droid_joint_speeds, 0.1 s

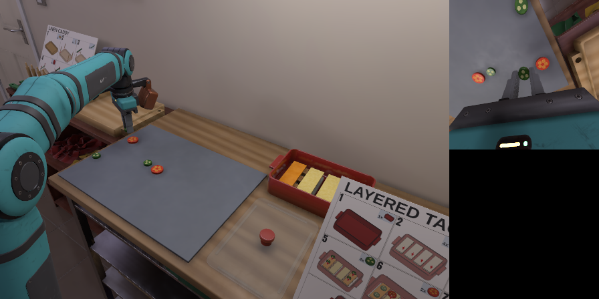R joints -54 5 92 0 83 54, 440 530 100, 0 0 -100, -1 100 0, 22. Camera 208 -360 620, 48 67 -57, 82 -56 3

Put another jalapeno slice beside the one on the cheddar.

[0.41, -0.14, 0.13, -0.02, -0.03, -0.34, 0.82]
